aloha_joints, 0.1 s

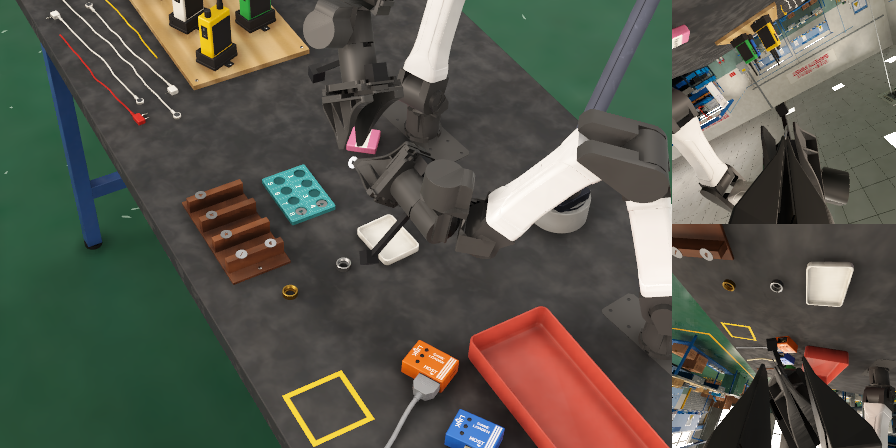R joints 15 -20 111 62 59 -74, 313 -180 1038, 25 60 -76, -95 -1 -31, 34. L joints 45 17 127 -59 39 -37, 328 -133 1027, -11 -99 6, 76 -5 65, 0. Camera 1095 893 2207, -40 -57 -71, -82 57 1
[0.787, 0.303, 2.210, -1.032, 0.680, -0.641, 0.00, 0.261, -0.350, 1.937, 1.080, 1.032, -1.290, 0.45]

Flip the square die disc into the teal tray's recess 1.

[0.761, 0.304, 2.147, -0.988, 0.656, -0.227, 0.00, 0.274, -0.445, 2.029, 0.989, 1.076, -1.139, 0.45]
